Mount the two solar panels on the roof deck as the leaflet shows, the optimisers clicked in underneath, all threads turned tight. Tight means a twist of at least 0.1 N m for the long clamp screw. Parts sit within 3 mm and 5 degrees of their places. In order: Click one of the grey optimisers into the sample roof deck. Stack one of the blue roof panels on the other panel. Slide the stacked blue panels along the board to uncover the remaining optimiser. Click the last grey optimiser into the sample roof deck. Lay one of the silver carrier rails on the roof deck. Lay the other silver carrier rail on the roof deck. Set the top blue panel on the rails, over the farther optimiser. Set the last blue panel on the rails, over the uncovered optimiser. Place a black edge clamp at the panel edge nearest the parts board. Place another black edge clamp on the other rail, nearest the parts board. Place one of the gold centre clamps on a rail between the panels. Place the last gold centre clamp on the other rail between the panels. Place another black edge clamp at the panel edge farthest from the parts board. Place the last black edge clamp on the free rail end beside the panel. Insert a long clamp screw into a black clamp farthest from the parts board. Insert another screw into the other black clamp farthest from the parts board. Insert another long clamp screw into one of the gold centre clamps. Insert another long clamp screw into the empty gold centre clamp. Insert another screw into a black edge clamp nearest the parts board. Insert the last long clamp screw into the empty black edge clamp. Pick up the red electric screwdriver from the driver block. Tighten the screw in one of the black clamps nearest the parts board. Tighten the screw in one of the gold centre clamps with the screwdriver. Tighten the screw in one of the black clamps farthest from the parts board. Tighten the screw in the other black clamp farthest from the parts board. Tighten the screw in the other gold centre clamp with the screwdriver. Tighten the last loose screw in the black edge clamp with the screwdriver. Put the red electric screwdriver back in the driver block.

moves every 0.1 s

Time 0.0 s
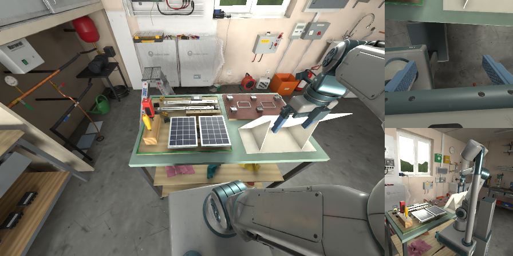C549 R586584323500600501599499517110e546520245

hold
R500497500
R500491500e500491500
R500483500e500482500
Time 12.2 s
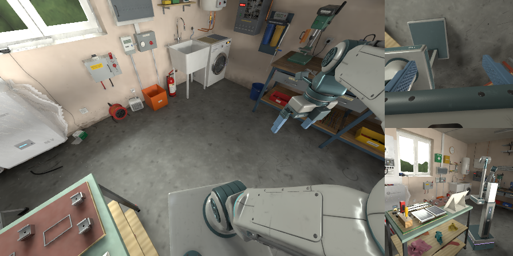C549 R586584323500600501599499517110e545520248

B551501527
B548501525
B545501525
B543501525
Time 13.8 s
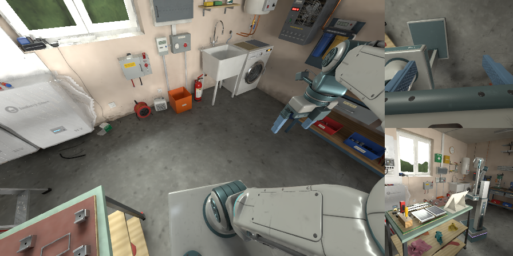C549 R587584323500600501599499517110e546519245

hold
hold
hold
hold
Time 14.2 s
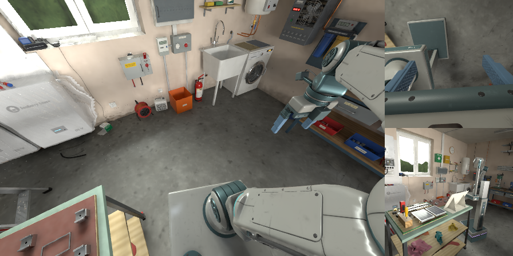C549 R587584323500600501599499517110e546520245

hold
B503500501
B507500503
B511500506
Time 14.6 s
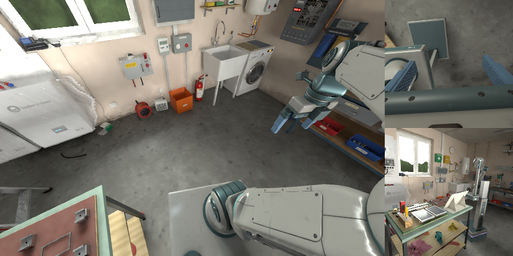C549 R587584324500600501599499517110e546520245

B516500509
B520500511
B525500513
B529500516
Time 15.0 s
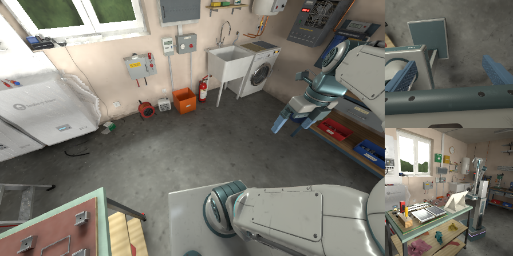C549 R587584323500600501599499517110e546520245

B533500518
B537501521
B541501524
B544501526
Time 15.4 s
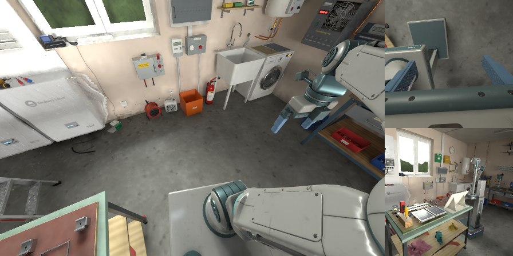C549 R587584323500600501599499517110e546520245

B548501526
B552501529
B555502532
B558502535
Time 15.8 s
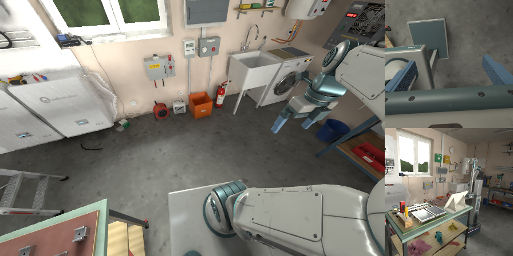C549 R587584323500600501599499517110e546520245

B561502536
B564502535
R499500501 B566502538
B568503540
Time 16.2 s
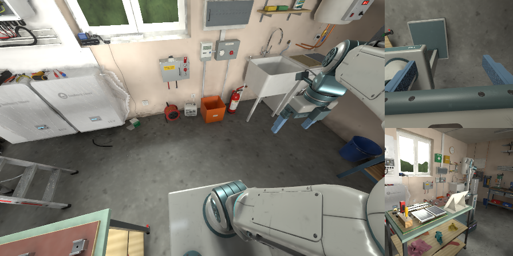C549 R586584323500600501599499517110e545520249

B570503541
B572503541
B573503540
B575503543
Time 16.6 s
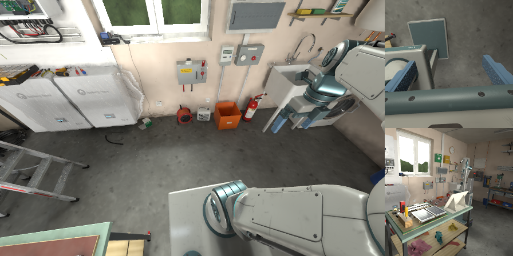C549 R586584323500600501599499517110e546520245

B576503543
B576503544
B576504544
B577504544
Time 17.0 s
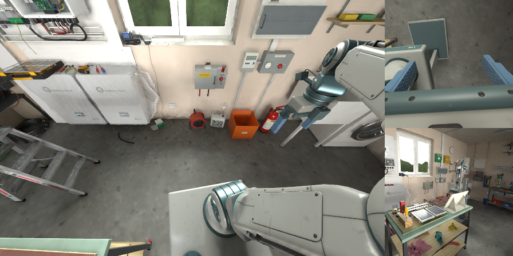C549 R586584324500600501599499517110e546520245

B577503543
B577503542
B576503544
B575504544
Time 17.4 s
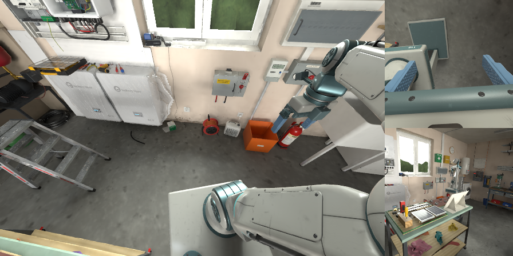C549 R586584324500600501599499517110e546520245

B574503542
B573503540
B571503539
R500500500 B569503540
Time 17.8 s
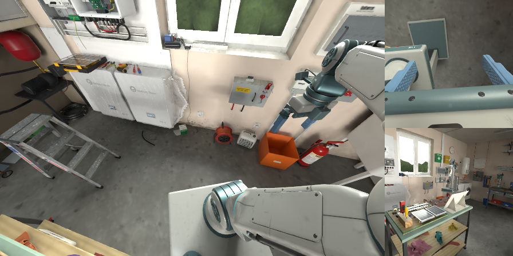C549 R586584323500600501599499517110e546520245

B567503538
B564503536
B562503535
B559503532
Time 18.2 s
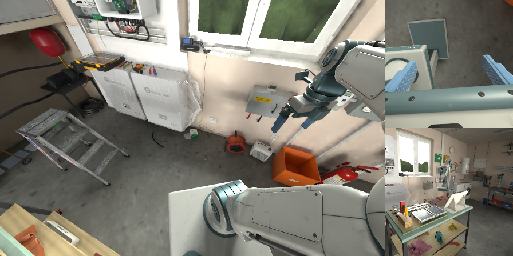C549 R586584324500600501599499517110e546519245

B556502530
B553502527
B550502525
B546501524
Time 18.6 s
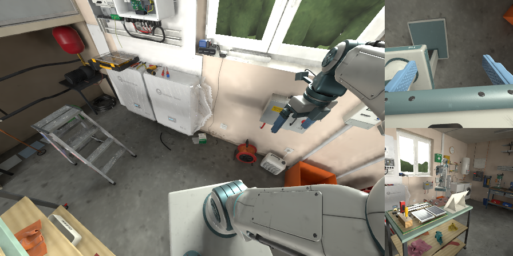C549 R586584324500600501599499517110e546519245

B542501520
B538501519
B534501517
B530501514
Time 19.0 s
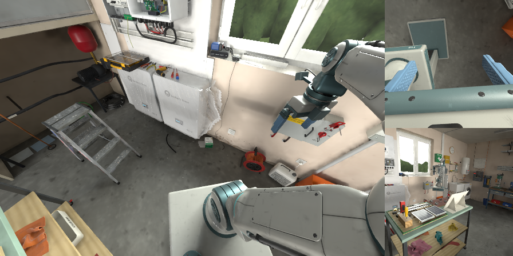C549 R586584324500600501599499517110e546519247

B526500511
R501500499 B522500509
B518500507
B513500507
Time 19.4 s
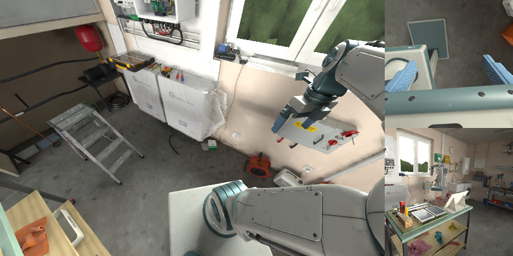C549 R587584323500600501599499517110e546519245

B508500505
hold
hold
B500500500
